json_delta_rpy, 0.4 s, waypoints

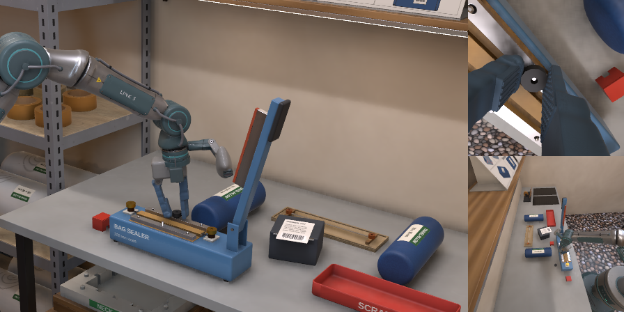R 440 -443 95, 4 -11 -99, 35 -93 12, 23. Base. Camera -1103 -1044 854, 90 27 -34, 31 -95 4

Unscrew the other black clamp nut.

{"arm": {"position": {"x": 6.8, "y": 6.0, "z": 0.4}, "rotation": {"roll": 0.0, "pitch": -0.2, "yaw": 43.0}, "grip": 0.00}}
